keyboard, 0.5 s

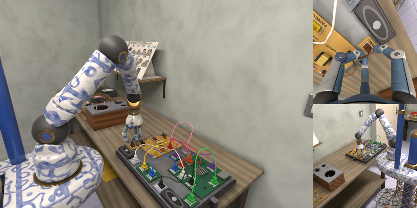R -107 497 841, -1 100 -3, -82 1 58, 21, tips 0 -12 146, 28 16 147, -10 6 146. Base. Camera 588, 1 33 95, 100 -2 0

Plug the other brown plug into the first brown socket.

> a6 w4 q46
